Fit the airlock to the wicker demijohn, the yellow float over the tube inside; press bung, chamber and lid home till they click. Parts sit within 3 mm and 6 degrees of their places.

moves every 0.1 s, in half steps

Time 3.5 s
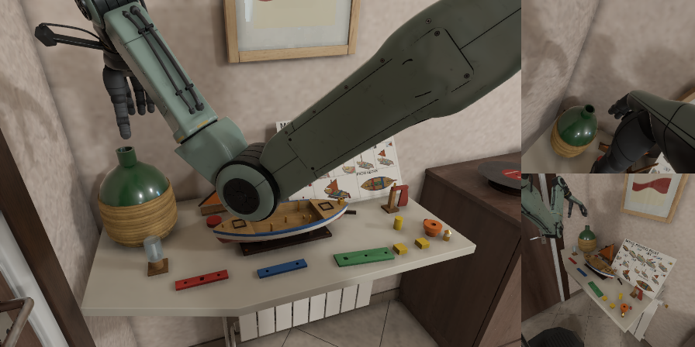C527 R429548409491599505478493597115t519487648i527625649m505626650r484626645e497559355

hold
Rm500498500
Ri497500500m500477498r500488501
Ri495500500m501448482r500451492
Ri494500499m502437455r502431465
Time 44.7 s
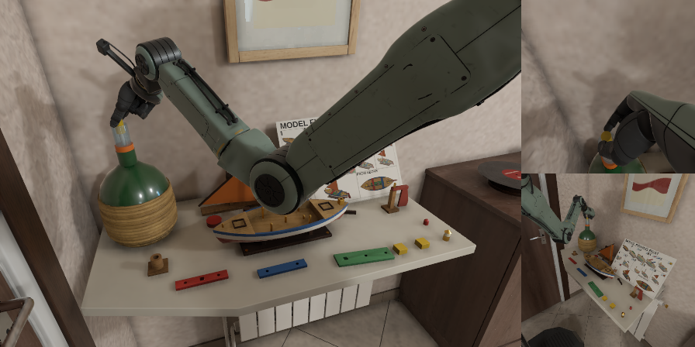C527 R407557441431573501501499600009t519536648i521574649m508554576r486551568e509564367

hold
Rt500499500i499502500
Ri499503500
hold
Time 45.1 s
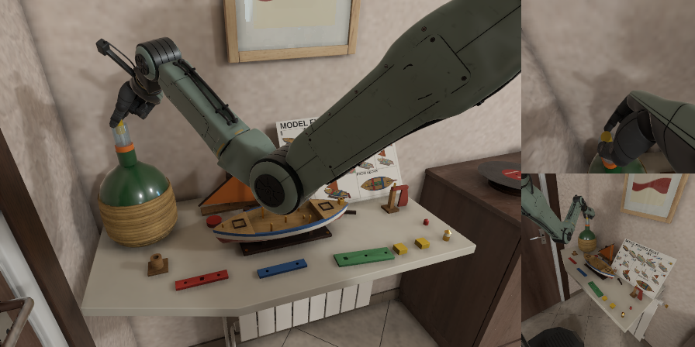C527 R407557441431573501501499600010t519535648i521575649m508554576r486551568e509564367

Ri499504501
hold
Rm500500501
Rt500499500i500500499m500500502r500499502
Ri500499500
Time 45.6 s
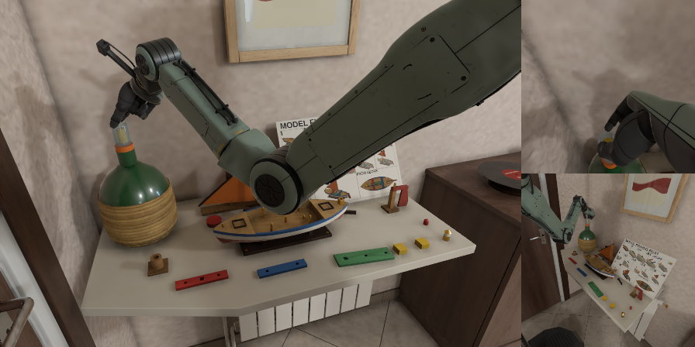C527 R407558441432573501501499600012t519535648i520579650m508554577r486550569e509564367

R503498499t500498500i500501500m500499502
R521494499t500495500i499504500m500500502r500499503
R547490499t501498500i500502500m500501505r500499506
R573490490498504499500t500496500i499504500m500500505r500499507
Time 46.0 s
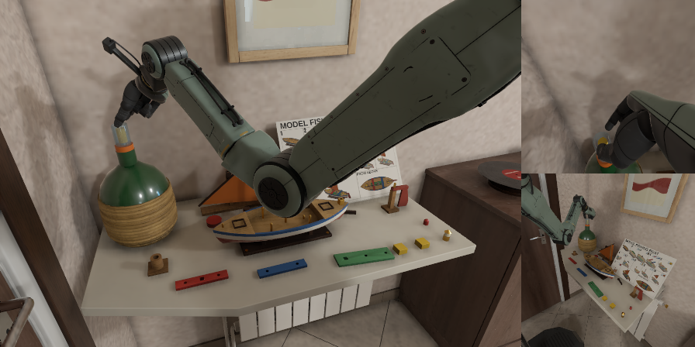C527 R412556441432573501501499600017t519531648i520581650m508553581r487549573e512566366

R590494477497506495500i500502500m500500505r500500505
R594506464496510492500t500494500i499505500r500500503
R590522458497514489500t500498500i500501500m500500503r500500502
R582544462496516486500t500496500i499504500m500500503
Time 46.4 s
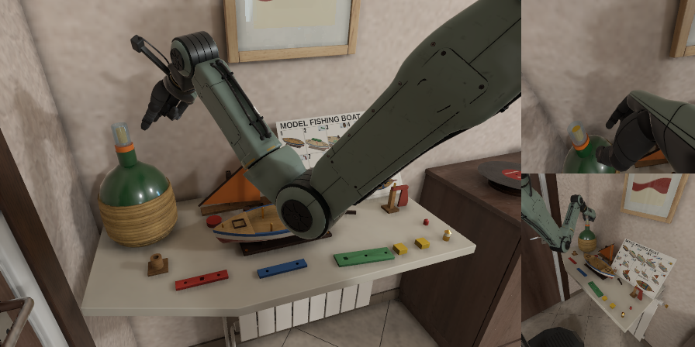C527 R432558434435576506509500600024t519527648i520586650m508553586r487548579e521574361

R576562472494518485500i500502500
R564578490494518485500t500495501i500505500m500500502
R551588504496516488500t500498501i500501500
R544596512496516488500t501496500i500504500m500499502
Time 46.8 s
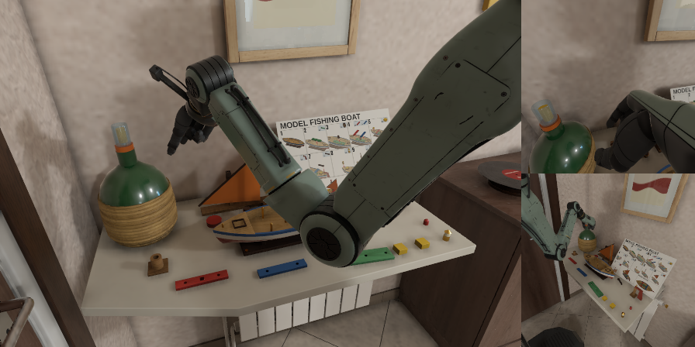C527 R447574431444582511522502598030t519522649i520590650m508553589r487548579e530581353

R539598517496516488500t501499500i500501500
R536596518497516489500t500496500i500504500
R536596518497516489500t500499500i500501500
R537596516497516489500t500496500i500504500
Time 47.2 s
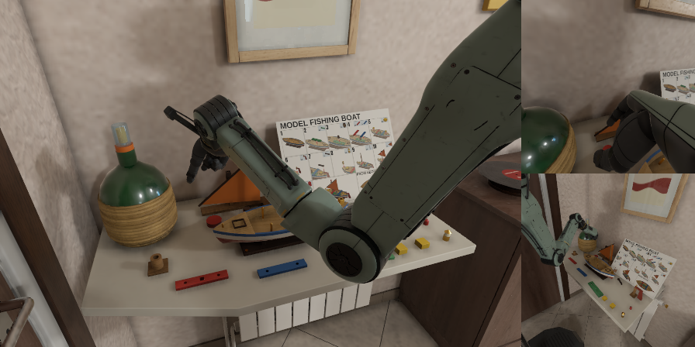C527 R456596436453587515534502594034t519520649i520593650m508552590r487548579e537584348

R537596516497516489500t500499500i500501500
R536596518497516489500t500496500i500504500
R534594519497516489500t500499500i500501500
R519594519497514491500t500496500i500504500
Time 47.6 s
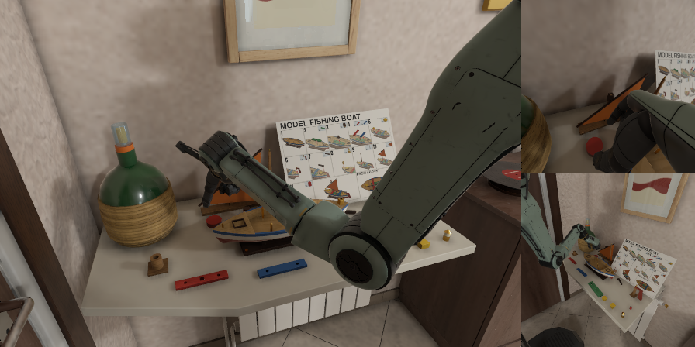C527 R464618440462591518545501589038t519517649i520596650m508552590r487548579e540586347

R502590520499512491500t500496500
R491570516500508494500i500503500
R486546510499504497500
R490522505
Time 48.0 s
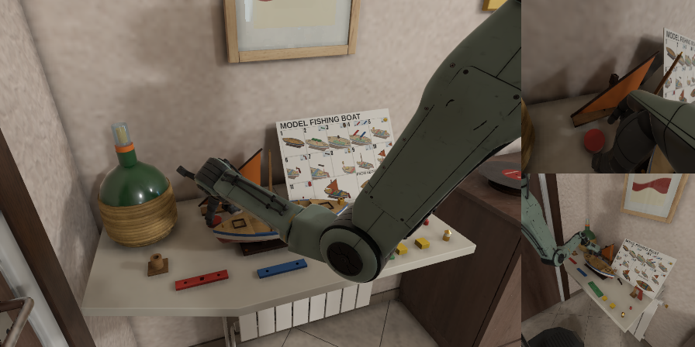C527 R464634443467593519550500586044t519513649i520599650m508552590r487548579e537584350

hold
hold
hold
hold
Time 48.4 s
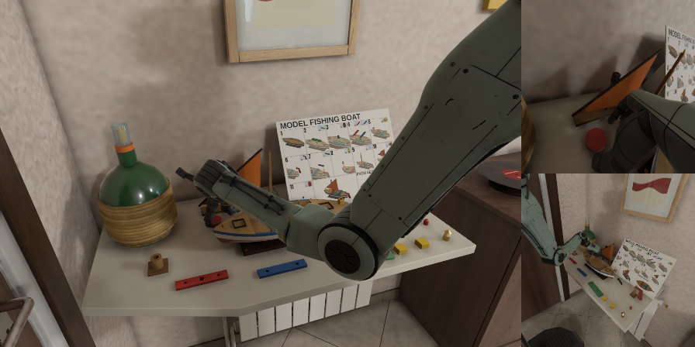C527 R463634444467593519551501586044t519513649i520599650m508552590r487548579e536584350

R490512505
R484526510t500502500i500498500
R482528511t500503500m500500499
R484524510t500508500i500493500m500500498r500500498
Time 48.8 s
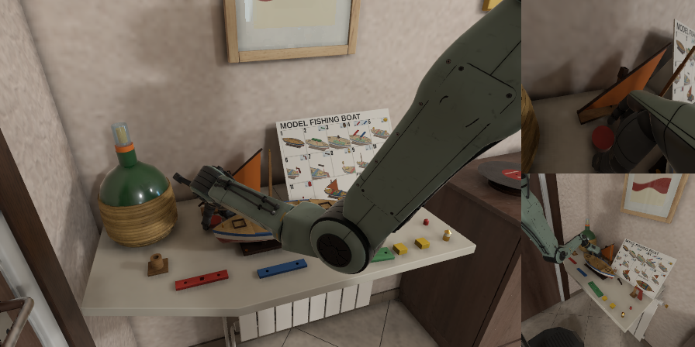C527 R460640446467593519550501586041t519515649i520597650m508552589r487548579e533582352

R492514506t500501500i500499500m500501500r500500501
Rm500500501r500500501
hold
Rt500501500i500498500
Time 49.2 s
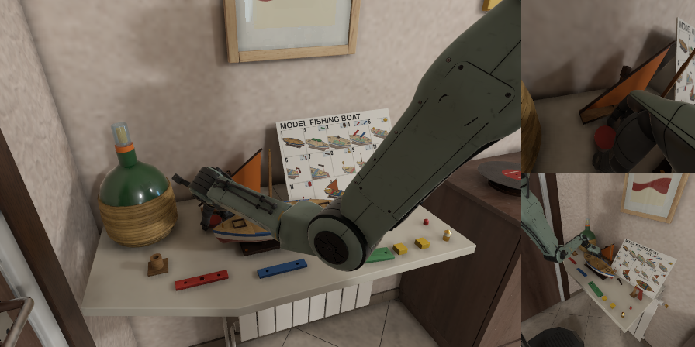C527 R459640446467593519550501586039t520516649i520595650m508552590r487548580e532582353

Rt500505500i500494500
Rt500508500i500491500
Rt500511500i500489500
Rt500503500i500497500m500500499
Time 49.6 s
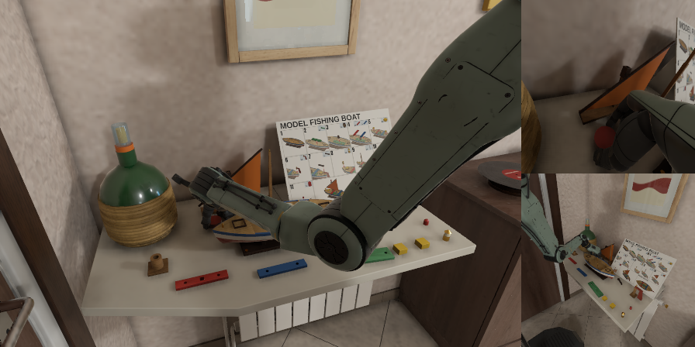C527 R459640446467593519551501586028t520523649i520587650m508552590r487548580e532582353

R500506500t500509499i501492499m500500497r500500497
Rt500514497i502487497m500499496r500500496
Rt500515497i502486497m500500496
Rt500516497i502485497m500500496r500500497
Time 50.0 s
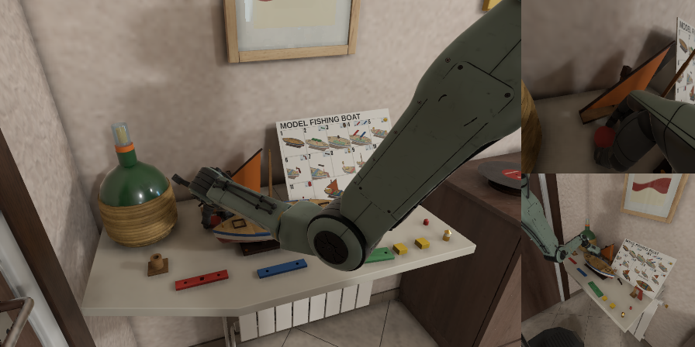C527 R459640446467593519551501586026t521524649i520585650m508552585r487548576e532582353

Rm500500496r500500497
Rm500500496r500500497
Rm500500496r500501497
Ri501486497m500500496r500501497
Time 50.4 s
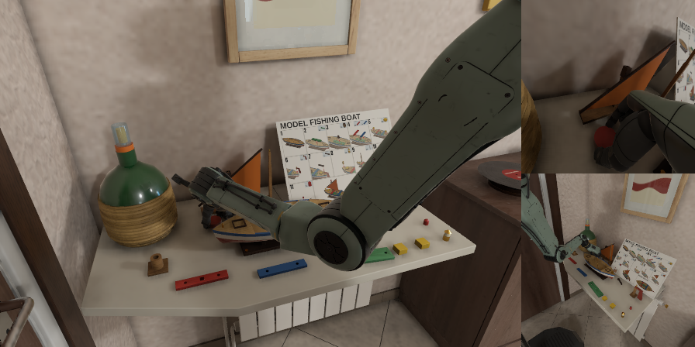C527 R459640446467593519551501586026t521524649i520585650m508552580r487549572e532582353

R500502500
R500480500501500498500m500501497r500501497
R499454496
R496424486500496500500
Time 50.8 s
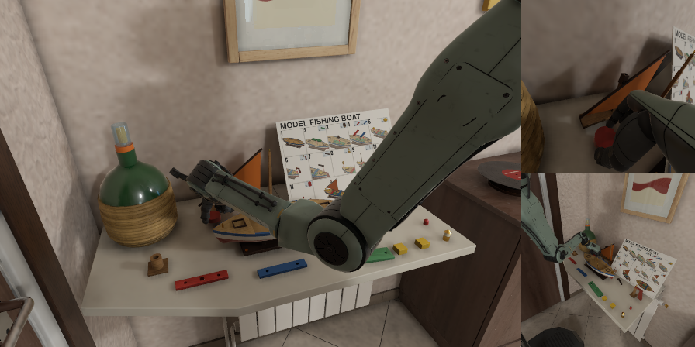C527 R459633445468593519550500586026t520524649i520585650m508553576r486550569e532582352

R491406476500492500500m500501499r500501498
R487400462500488500500
R482404452498484499500
R478406451498482499500
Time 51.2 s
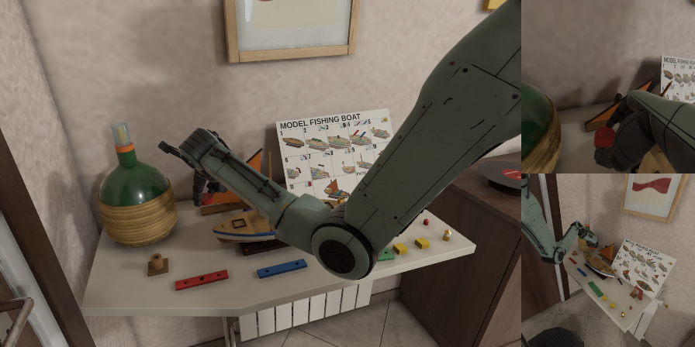C527 R456611436466593516541500591026t520524649i520585650m508554576r486551567e533583350

R478404453500482500500
R475400462500482500500
R470398475498480499500
R467398491498480499500
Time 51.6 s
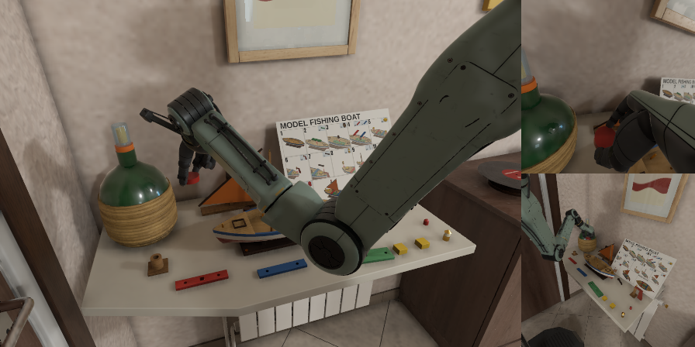C527 R450589429464593511528500596026t520524649i520585650m508554576r486551567e529581350

R464396507498480499500
R461398523498480499500
R460400533499482502500
R460404539499482502500
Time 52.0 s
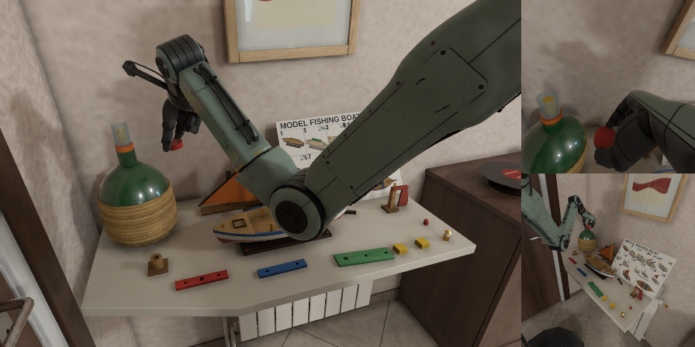C527 R441567434463593505514501599026t520524649i520585650m508554576r486551567e517572360

R457410541500482500500
R440426535500484500500
R426446526500486500500
R432472514501490503500
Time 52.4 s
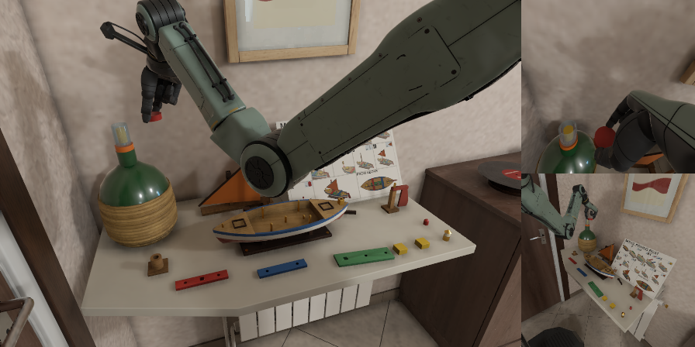C527 R427553441463593500502501600026t520524649i520585650m508554576r486551567e505558371

R448492504501494503500
R473500499
R492500497
hold
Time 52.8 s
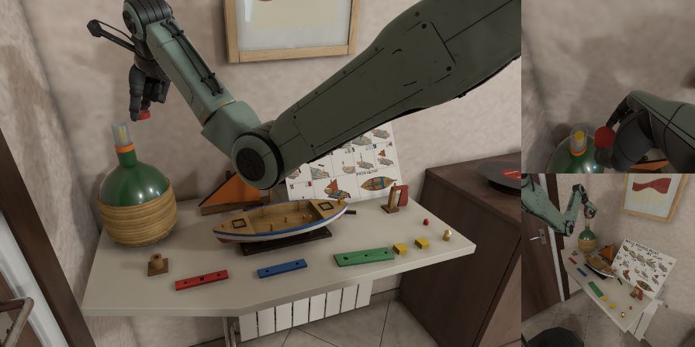C527 R422552441462593500501501600026t520524649i520585650m508554576r486551567e502555372

hold
R485500501
R466500501
R451502501
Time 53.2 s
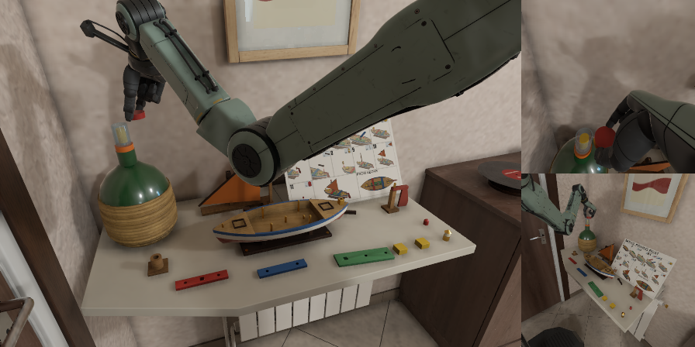C527 R417553441462593500501501600026t520524649i520585650m508554576r486551567e500553372

R447504501
R454504500
R464506501
R477508501
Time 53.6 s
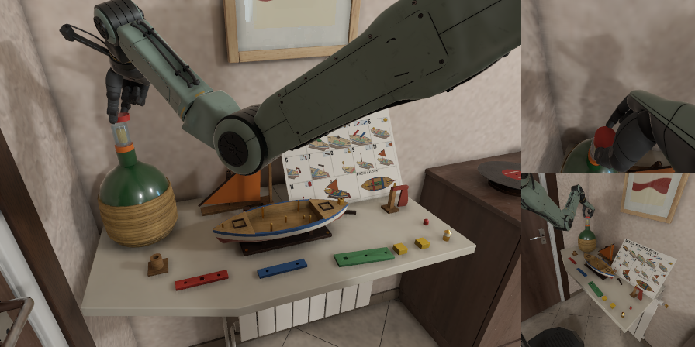C527 R408554441463593499501501600026t520524649i520585650m508554576r486551567e495548371

R488512498
R494514498
R498514499
R502516501
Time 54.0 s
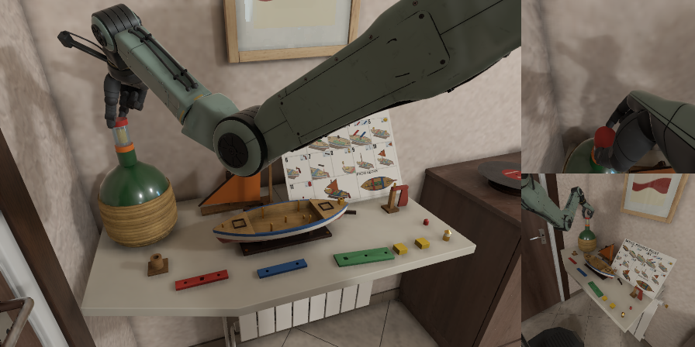C527 R406557441462593500501501600026t520524649i520585650m508554576r486551567e495548371

R502518501
R502512501
hold
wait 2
R500506500t503525494i504477494m500500501r500500501
